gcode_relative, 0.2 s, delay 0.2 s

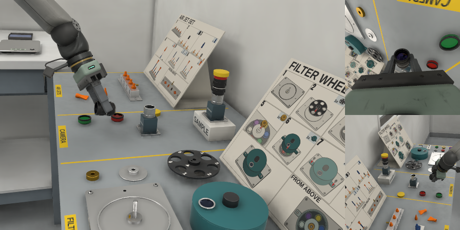R 567 161 936, 40 -41 -82, -13 86 -49, 37. Camera 431 -694 1292, 33 86 -39, 94 -32 9

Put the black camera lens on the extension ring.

G91 G1 X26.3 Y0.0 Z12.8 A-13.1 B10.8 C12.9 S26.9
